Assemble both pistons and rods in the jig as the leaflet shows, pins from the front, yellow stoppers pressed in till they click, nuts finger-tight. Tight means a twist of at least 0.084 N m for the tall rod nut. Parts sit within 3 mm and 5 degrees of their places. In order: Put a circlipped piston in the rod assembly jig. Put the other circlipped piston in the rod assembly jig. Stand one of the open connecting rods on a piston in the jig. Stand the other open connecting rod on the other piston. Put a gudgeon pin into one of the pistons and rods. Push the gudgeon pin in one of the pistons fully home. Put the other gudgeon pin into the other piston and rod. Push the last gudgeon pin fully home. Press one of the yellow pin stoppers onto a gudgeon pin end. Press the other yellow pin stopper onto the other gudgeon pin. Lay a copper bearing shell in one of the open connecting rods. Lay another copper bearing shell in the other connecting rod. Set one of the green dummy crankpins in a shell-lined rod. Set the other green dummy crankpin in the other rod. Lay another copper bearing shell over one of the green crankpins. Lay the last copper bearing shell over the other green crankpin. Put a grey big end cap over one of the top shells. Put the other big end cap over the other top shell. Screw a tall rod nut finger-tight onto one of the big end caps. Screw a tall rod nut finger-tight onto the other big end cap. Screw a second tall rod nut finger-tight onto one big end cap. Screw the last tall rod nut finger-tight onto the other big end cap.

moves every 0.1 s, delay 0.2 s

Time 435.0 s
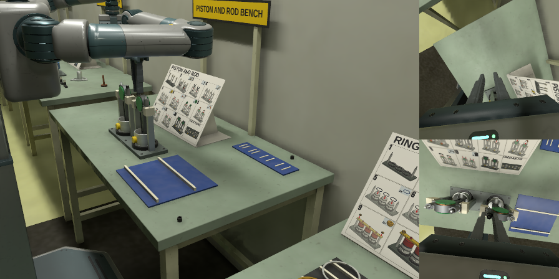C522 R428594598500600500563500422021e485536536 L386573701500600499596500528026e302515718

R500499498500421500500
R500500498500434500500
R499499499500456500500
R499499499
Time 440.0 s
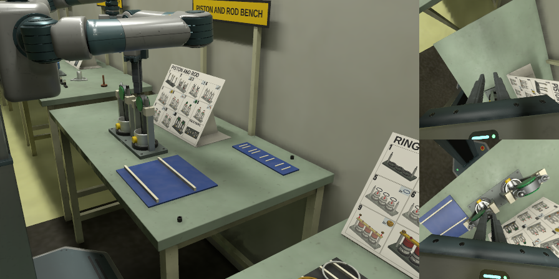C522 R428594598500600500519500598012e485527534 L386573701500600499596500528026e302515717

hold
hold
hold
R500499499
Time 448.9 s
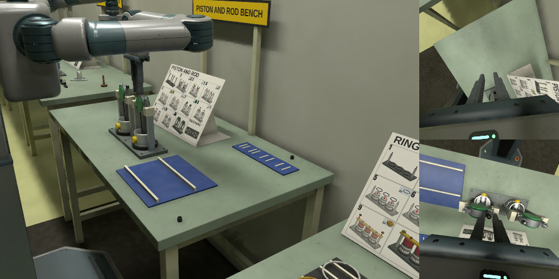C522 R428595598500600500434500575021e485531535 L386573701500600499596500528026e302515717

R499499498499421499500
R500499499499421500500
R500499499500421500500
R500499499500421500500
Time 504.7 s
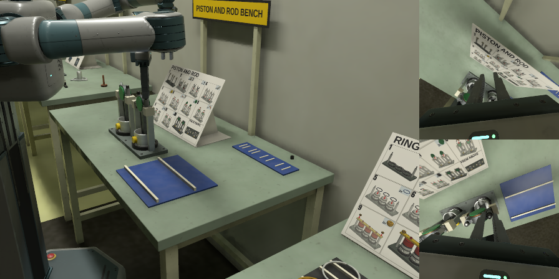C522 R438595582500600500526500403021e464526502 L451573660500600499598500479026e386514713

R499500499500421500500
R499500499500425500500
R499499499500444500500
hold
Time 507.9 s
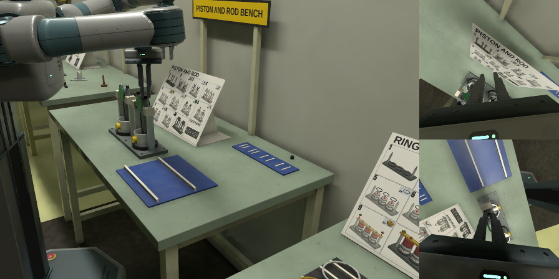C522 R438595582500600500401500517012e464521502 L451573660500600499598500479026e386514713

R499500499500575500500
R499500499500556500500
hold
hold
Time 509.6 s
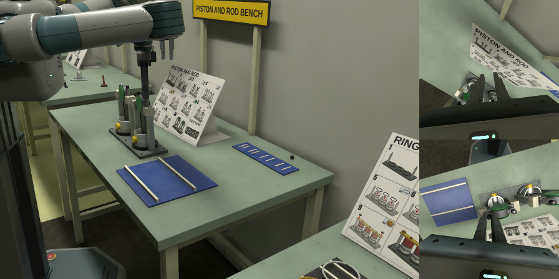C522 R437595582500600500490500599012e464517502 L451573660500600499598500479026e386514713

hold
hold
hold
hold
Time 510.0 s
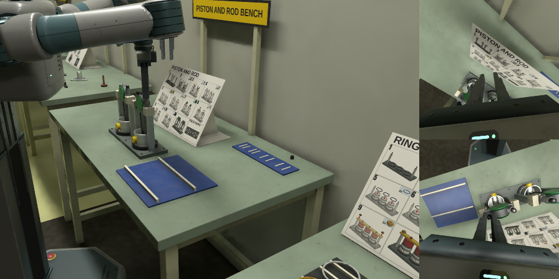C522 R438595582500600500482500598012e464518502 L452573660500600499598500479026e386514713

R498499498500506500500
R498499499500513500500
R499499499500520500500
R499499499500523500500
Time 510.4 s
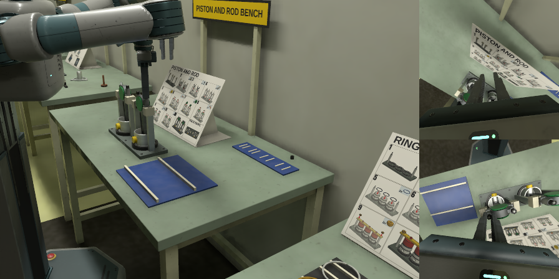C522 R438595582500600500482500598012e464518502 L451573660500600499598500479026e386514713

R499499499500524500500
R499499499500525500500
R499499499500525500500
R499499499501524500500
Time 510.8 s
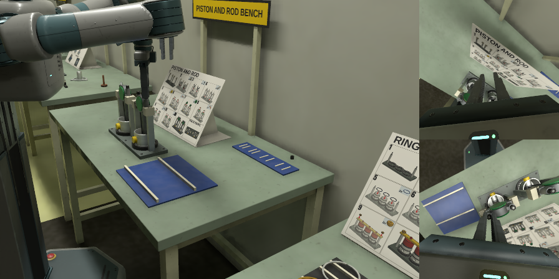C522 R437595582500600500503500600012e463517502 L451573660500600499598500479026e386514713

R499499499501518500500
hold
hold
hold
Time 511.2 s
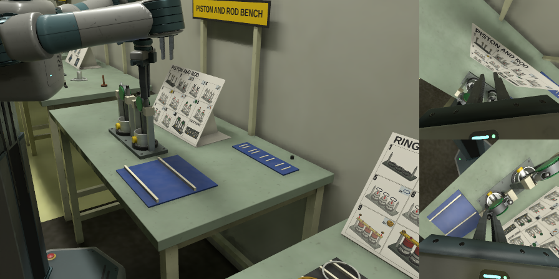C522 R437595582500600500528500596013e463517502 L451573660500600499598500479026e386514713

hold
hold
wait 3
R499499499500501500514
R499499499500501500513
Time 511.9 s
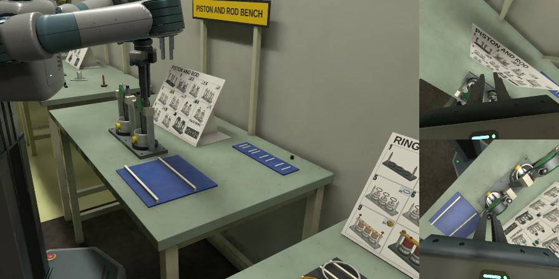C522 R437595582499600500530500595013e463517502 L451573660500600499598500479026e386514713

hold
hold
hold
R499494498
R499485498
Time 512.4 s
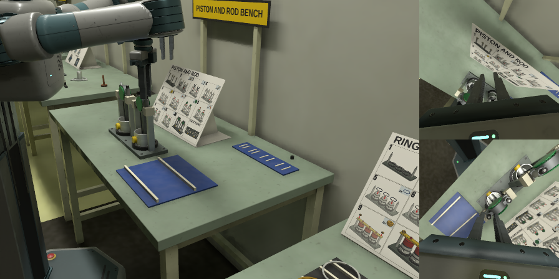C522 R438595582499600500531500595026e463516502 L451573660500600499598500479026e386514713

R501474491
R503465480
R508464463
R512469444
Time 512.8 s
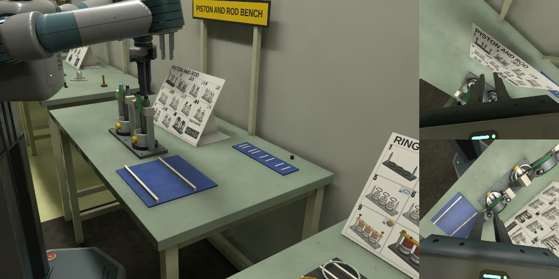C522 R438589581500600500531500595026e463513500 L451573660500600499598500479026e386514713

R516477429
R518484420
R519488415
R519491414
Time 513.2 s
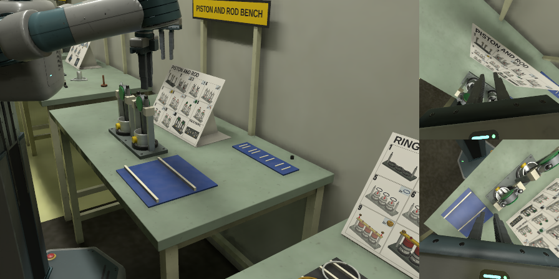C522 R442582566500600501531499595026e462509486 L451573660500600499598500479026e386514713

R520492413499500499500
R520492413
R520491412e457507418
R520491413e453508422
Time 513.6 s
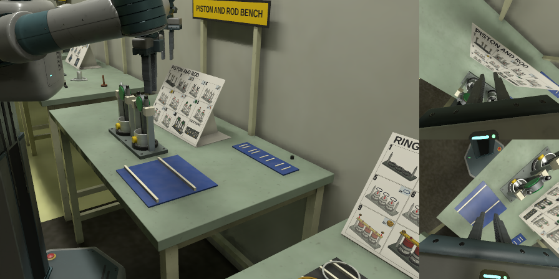C522 R450578537500600501531499595026e453511451 L451573660500600499598500479026e385514713

R520492412e449509427
R519492413
R519492414
R518492417
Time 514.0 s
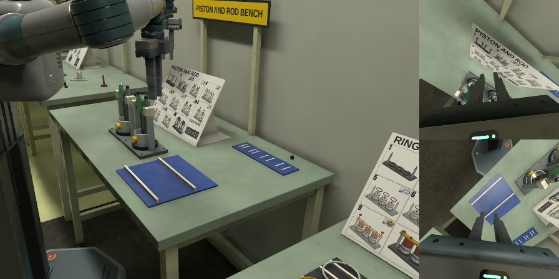C522 R456576514500600501531499595026e442513432 L451573660500600499598500479026e385514713

R517493423
R516494431
R514494440
R512495449
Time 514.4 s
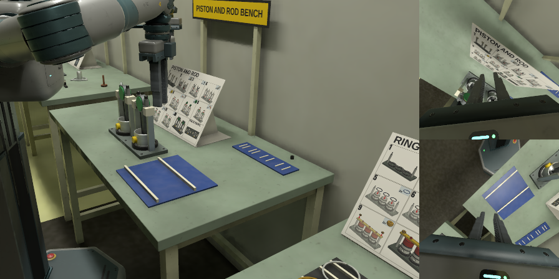C522 R462574489500600501531499595026e426517414 L451573659500600499598500479026e385514713

R509496459
R507497468
R504497478e490499494
hold
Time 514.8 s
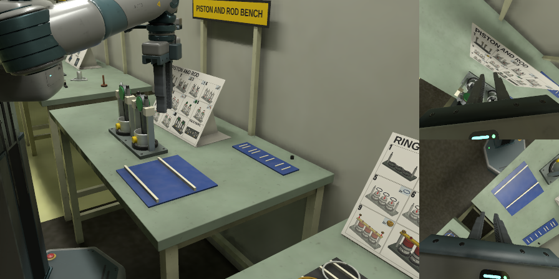C522 R466573474500600501531499595026e416520407 L451573659500600499598500479026e385514713

hold
hold
hold
hold
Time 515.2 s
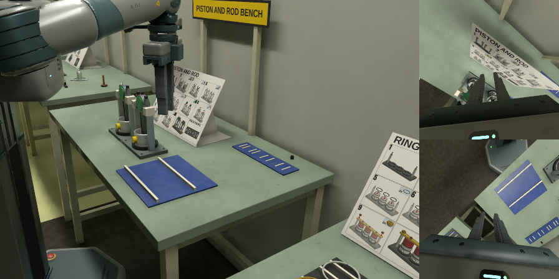C522 R467572469500600500531500595026e413520405 L451573659500600499598500479026e386514713

hold
hold
R499500501
hold
hold
R499499501
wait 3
B502497500
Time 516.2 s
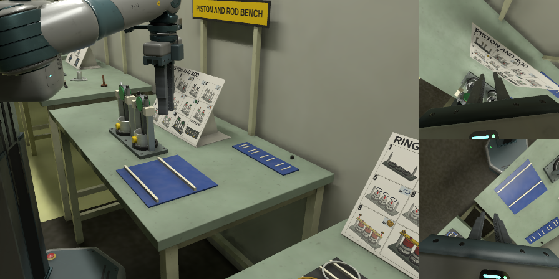C522 R468572470500600500531500595026e414520405 L451573659500600499598500479026e386514713

B506489500
B511477500
B517466500
B522457499
B526449499
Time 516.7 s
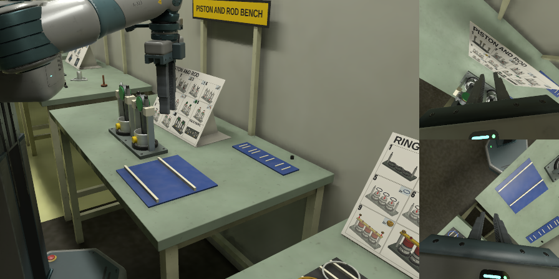C522 R470572467501600500531500595026e417520401 L453573657500600499598499479026e388514709

B528443499
B530440500
B530440500
B529442499
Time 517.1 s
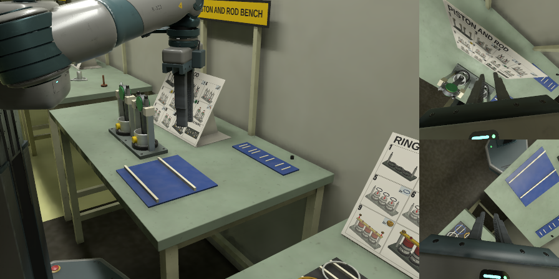C522 R484573443500600500531500595026e432520376 L468573633500600499598500479026e404514684

R498499500 B527447499
B524453499
B520461500
B514471500
